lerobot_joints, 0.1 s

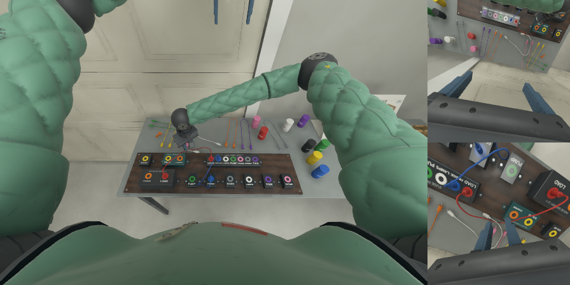R joints 85 14 -110 112 74 -71 62, 564 134 183, 3 2 -100, -64 77 0, 27. L joints 102 16 -82 79 -81 103 -115, 841 -68 634, 0 0 -100, 0 100 0, 110. Torso joints 868. Base. Head 0 54. Camera 141 0 817, 58 0 -82, 0 -100 0
{"right_j1.pos": 85.1, "right_j2.pos": 14.2, "right_j3.pos": -110.4, "right_j4.pos": 112.2, "right_j5.pos": 74.4, "right_j6.pos": -71.1, "right_j7.pos": 61.7, "right_grip.pos": 25, "left_j1.pos": 101.9, "left_j2.pos": 16.0, "left_j3.pos": -81.9, "left_j4.pos": 79.4, "left_j5.pos": -81.1, "left_j6.pos": 103.0, "left_j7.pos": -114.8, "left_grip.pos": 100, "t1.pos": 868.3, "forward.pos": 0.0, "left.pos": 0.0, "turn_left.pos": 0.0, "pan.pos": 0.1, "tilt.pos": 54.1}

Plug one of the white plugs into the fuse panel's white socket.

{"right_j1.pos": 86.4, "right_j2.pos": 14.8, "right_j3.pos": -110.9, "right_j4.pos": 106.6, "right_j5.pos": 84.3, "right_j6.pos": -74.3, "right_j7.pos": 48.4, "right_grip.pos": 25, "left_j1.pos": 101.9, "left_j2.pos": 16.0, "left_j3.pos": -81.9, "left_j4.pos": 79.5, "left_j5.pos": -81.1, "left_j6.pos": 103.0, "left_j7.pos": -114.8, "left_grip.pos": 100, "t1.pos": 868.2, "forward.pos": 0.0, "left.pos": -0.1, "turn_left.pos": 0.0, "pan.pos": 0.0, "tilt.pos": 54.0}
